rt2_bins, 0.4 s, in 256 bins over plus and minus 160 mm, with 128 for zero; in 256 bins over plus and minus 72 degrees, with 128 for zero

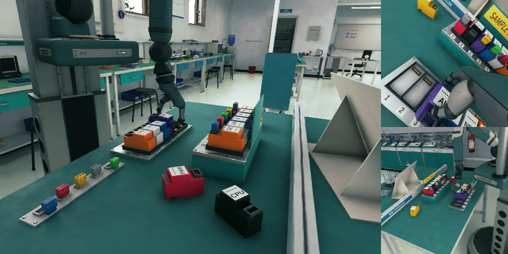R 297 192 856, -42 -14 -90, 82 36 -44, 57, tips 15 13 124, 21 85 125, 4 85 125. Base. Camera 944 -352 1128, -65 68 -34, 71 70 3

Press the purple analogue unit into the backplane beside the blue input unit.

0 132 129 125 128 128 128 144 128 128 128 128 128 128 128 128 128 128 128 128
